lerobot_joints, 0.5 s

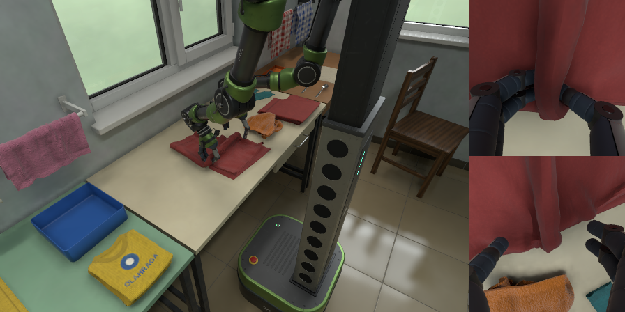R joints -19 2 80 10 -110 20, 407 -98 227, 16 0 -99, 99 0 16, 92, tips 0 -55 146, 12 54 147, -12 54 147. L joints -17 15 50 11 -103 16, 419 94 166, 1 0 -100, -100 0 -1, 5, tips 0 10 142, 12 -12 144, -12 -12 144. Torso joints 794. Base. Camera -260 833 979, 46 -63 -62, -82 -57 -3
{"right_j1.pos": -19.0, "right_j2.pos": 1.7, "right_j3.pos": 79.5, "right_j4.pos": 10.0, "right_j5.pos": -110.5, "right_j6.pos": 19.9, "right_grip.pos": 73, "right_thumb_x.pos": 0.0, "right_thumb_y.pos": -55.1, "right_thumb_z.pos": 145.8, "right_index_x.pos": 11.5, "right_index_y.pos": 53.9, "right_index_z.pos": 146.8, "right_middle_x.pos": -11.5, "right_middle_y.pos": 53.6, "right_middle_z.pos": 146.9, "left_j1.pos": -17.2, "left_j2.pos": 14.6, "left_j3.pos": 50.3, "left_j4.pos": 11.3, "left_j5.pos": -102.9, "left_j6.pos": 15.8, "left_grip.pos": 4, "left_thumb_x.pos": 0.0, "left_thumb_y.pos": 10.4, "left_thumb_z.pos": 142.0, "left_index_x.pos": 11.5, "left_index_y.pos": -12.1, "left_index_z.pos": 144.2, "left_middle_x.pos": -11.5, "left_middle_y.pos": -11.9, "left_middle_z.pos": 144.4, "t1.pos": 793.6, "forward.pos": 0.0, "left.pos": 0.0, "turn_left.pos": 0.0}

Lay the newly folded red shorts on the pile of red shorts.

{"right_j1.pos": -18.6, "right_j2.pos": 3.9, "right_j3.pos": 75.6, "right_j4.pos": 10.7, "right_j5.pos": -110.7, "right_j6.pos": 19.4, "right_grip.pos": 61, "right_thumb_x.pos": 0.0, "right_thumb_y.pos": -47.4, "right_thumb_z.pos": 145.8, "right_index_x.pos": 11.5, "right_index_y.pos": 47.1, "right_index_z.pos": 146.8, "right_middle_x.pos": -11.5, "right_middle_y.pos": 47.1, "right_middle_z.pos": 146.9, "left_j1.pos": -17.1, "left_j2.pos": 14.9, "left_j3.pos": 49.4, "left_j4.pos": 11.3, "left_j5.pos": -102.6, "left_j6.pos": 15.7, "left_grip.pos": 0, "left_thumb_x.pos": 0.0, "left_thumb_y.pos": -7.8, "left_thumb_z.pos": 132.7, "left_index_x.pos": 11.5, "left_index_y.pos": 3.2, "left_index_z.pos": 138.1, "left_middle_x.pos": -11.5, "left_middle_y.pos": 3.3, "left_middle_z.pos": 138.1, "t1.pos": 793.3, "forward.pos": -0.1, "left.pos": 0.1, "turn_left.pos": 0.0}
